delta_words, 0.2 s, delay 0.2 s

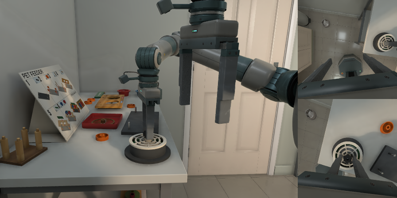R 0 290 728, 0 100 0, -24 0 97, 43. L 110 118 446, 0 100 0, -34 0 94, 128. Camera 366, 0 22 97, 100 -1 0

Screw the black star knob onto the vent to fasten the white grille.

R up 1 ccw 5 L right 0 tipaway 0
